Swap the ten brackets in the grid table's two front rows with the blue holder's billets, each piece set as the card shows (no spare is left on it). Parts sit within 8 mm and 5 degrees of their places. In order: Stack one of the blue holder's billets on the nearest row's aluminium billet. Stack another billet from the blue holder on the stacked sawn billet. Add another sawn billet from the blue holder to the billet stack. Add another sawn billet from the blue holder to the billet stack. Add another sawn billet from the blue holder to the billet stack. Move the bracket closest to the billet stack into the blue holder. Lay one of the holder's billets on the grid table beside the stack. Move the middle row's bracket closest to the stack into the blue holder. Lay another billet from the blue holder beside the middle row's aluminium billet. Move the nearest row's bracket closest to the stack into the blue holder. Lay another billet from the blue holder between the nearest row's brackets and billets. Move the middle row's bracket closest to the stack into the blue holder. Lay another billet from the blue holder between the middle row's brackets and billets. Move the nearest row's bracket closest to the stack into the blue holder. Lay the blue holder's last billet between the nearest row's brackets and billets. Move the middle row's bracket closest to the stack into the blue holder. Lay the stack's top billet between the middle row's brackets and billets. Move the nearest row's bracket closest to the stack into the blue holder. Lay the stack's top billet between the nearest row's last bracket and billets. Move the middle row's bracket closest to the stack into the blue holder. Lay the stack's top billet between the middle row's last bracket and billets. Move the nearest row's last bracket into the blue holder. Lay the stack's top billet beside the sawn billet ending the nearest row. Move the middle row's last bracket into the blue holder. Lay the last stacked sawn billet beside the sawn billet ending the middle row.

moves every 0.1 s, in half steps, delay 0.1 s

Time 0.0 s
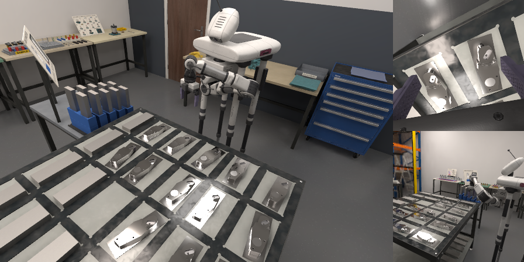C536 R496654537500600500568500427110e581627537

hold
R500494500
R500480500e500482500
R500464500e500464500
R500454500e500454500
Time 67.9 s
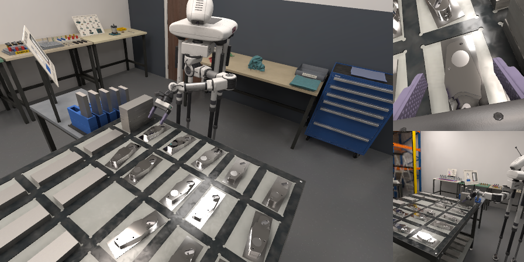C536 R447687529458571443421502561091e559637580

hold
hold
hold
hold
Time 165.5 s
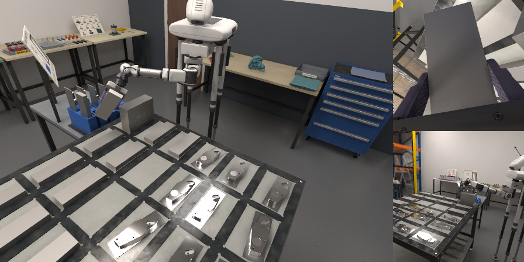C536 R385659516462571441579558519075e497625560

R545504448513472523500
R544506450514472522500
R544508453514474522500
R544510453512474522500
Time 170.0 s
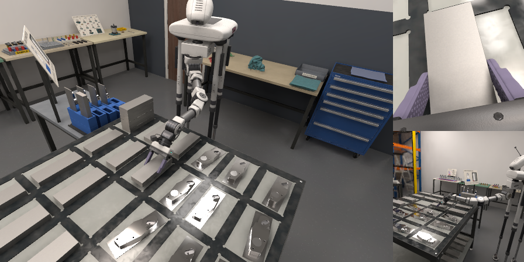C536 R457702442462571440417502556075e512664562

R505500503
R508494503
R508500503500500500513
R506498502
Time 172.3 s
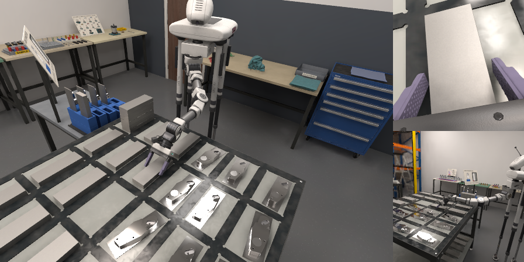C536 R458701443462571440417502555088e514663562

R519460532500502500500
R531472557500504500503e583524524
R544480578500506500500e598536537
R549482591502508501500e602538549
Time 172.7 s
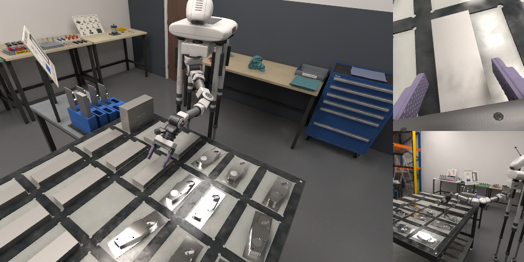C536 R463693452461571441418502557088e530666567

R552486598502508501500
R551490600
R551494600502506501500
R549494598503508499500
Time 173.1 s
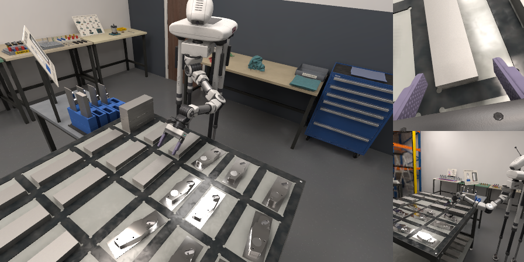C536 R474691473458571443420502560091e550674580

R549494598503508499500
R550494601502508501500
R551496600502508501500
R551494600501508498500
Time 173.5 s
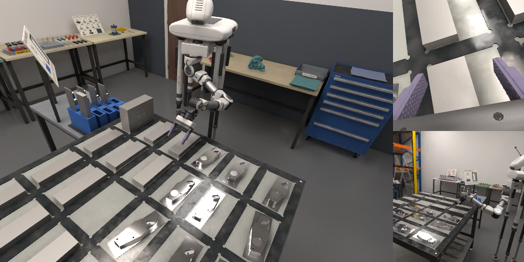C536 R484689494455571445423501564091e563680596

R549496598501506498500
R549496596502506501500
R544496585502506501500
R535496570503506499500
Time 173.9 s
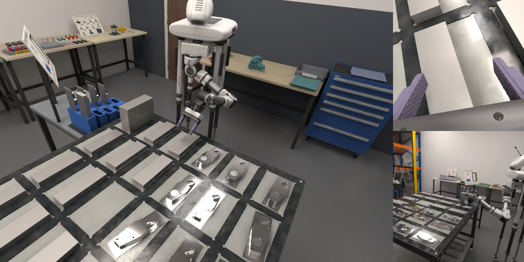C536 R495688515453571447426501568091e572685613

R522498549
R514500529
R505500513500502500500
R502500504
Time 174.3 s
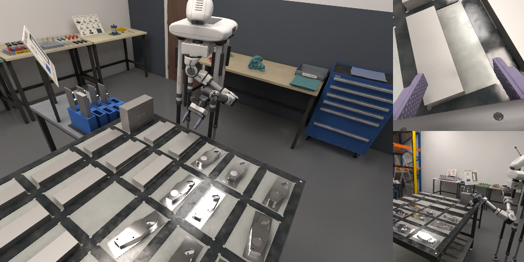C536 R499688525452571449428501569091e575686620

hold
hold
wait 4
B502502500
B506507500
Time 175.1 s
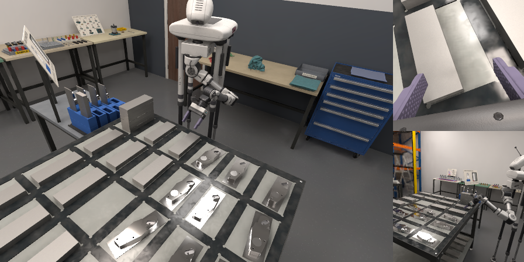C536 R499688525452571449428501569091e575686620

R501500498 B513514500
B520521500
B526528500
B530533500
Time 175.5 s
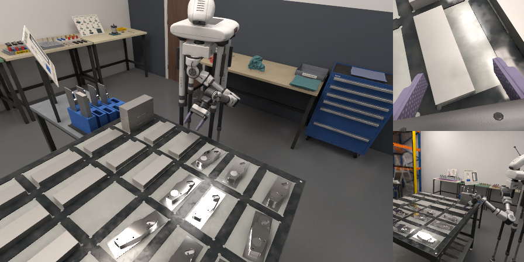C536 R504688517452571449428501569091e580686610

B533536500
B535539499
B536540499
B535539500
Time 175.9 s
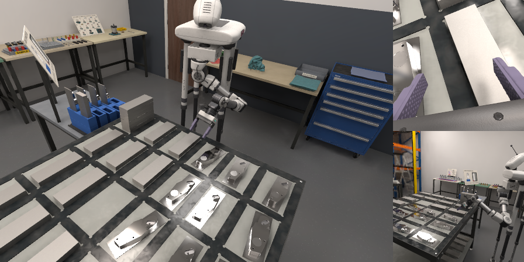C536 R514688497452571449428501570091e591686590

B533536500
B530533500
B526528500
B521522500
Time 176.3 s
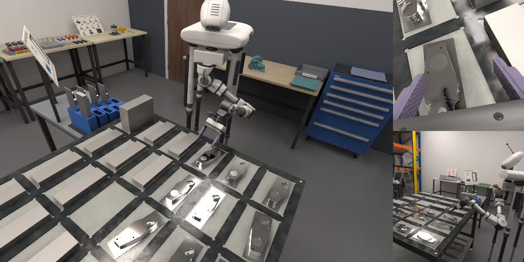C536 R524688479452571449428501570091e600686573

B515515500
B507508500
hold
hold
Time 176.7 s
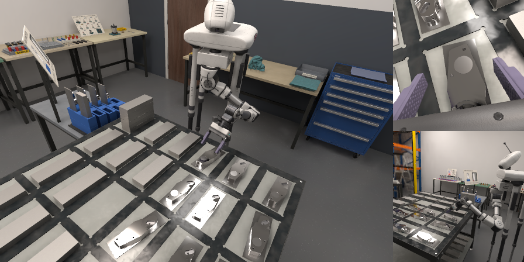C536 R528688472452571450428500570091e603686567

hold
hold
hold
hold
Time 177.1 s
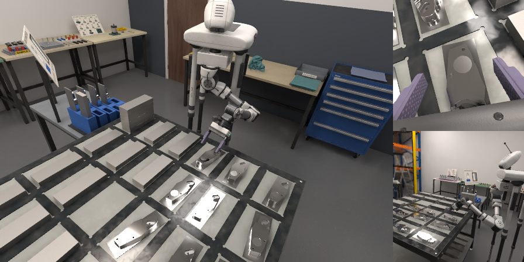C536 R527688472452571449428501570091e603686568

hold
hold
R502518504
R503538509500498500500
R502556508
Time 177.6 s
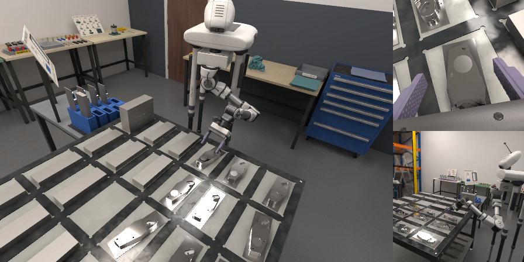C536 R528690473452571449428501569091e602689570

R501568503
R500562500
R500546500
R502524501
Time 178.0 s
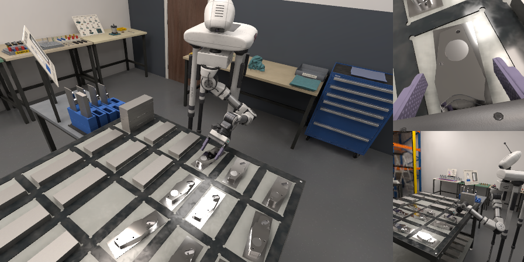C536 R528703474452571449428501569091e600695576

hold
hold
R498500499500500500460
R498500499500500500460
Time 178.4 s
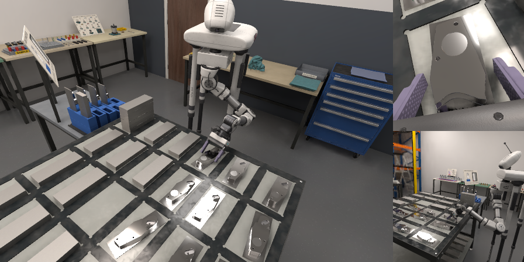C536 R528705474452571449428501569091e599696576

R500500500500500500460
hold
R500500500500500500460
R500500500500500500460
